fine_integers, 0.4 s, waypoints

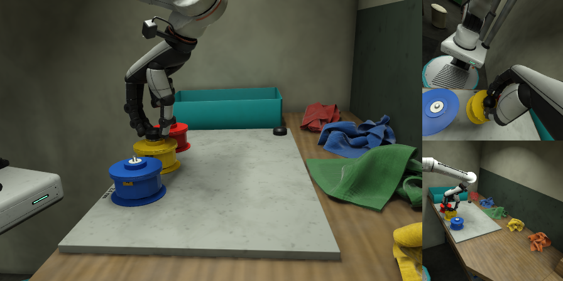R 489 193 906, -1 -2 -100, -97 25 0, 35, tips 20 36 177, 34 92 178, 9 93 177, -15 60 79, -31 59 72. Base. Camera 898 -397 1095, -40 87 -30, 92 40 -5
48904,19281,90610,19136,-24719,126,3545,1980,3574,17656,3445,9177,17817,875,9322,17746,-1452,6017,7935,-3104,5938,7193,0,0,0

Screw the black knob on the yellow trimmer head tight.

49023,19267,90538,25393,-18467,-82,5064,2096,2962,17655,3398,10170,17818,876,10106,17752,-1400,5703,8656,-3012,5577,7761,8,10,-2
